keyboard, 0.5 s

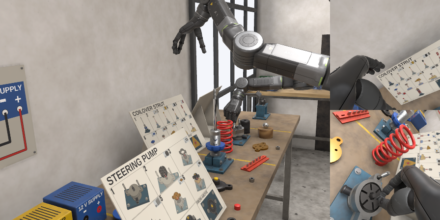R 342 479 1612, -10 99 9, -57 2 -82, 0, tips 15 40 124, 16 53 125, 6 45 63, -10 43 56, -22 41 51. L 103 65 1317, 0 100 0, 88 0 -47, 96, tips 15 12 123, 21 -106 124, 4 -106 125, -13 -107 122, -28 -104 102. Base. Camera 567, -1 23 97, 100 5 0

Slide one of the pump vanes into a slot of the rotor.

R> a1 f4 w4 k9 q1 l3
